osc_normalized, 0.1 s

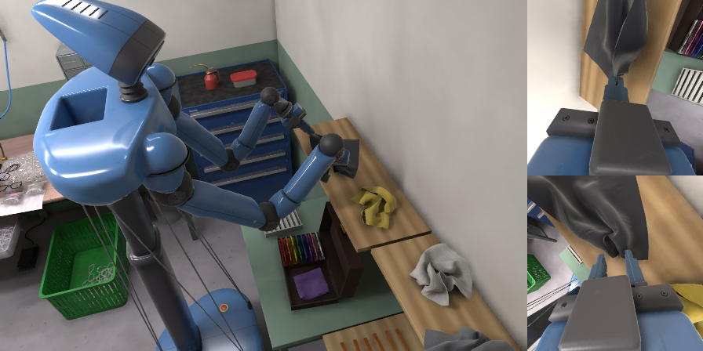R 639 -26 515, 28 48 -83, 86 -51 -1, 35. L 616 195 527, 64 -26 -72, -75 1 -66, 2. Base. Camera 201 -1064 1463, 12 75 -66, 97 -24 -9

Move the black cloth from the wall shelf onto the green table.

[0.004, 0.036, -0.035, -0.024, 0.022, 0.021, 0.31, 0.000, 0.000, 0.000, 0.000, 0.000, 0.000, 0.98, 0.000, 0.000, 0.000]
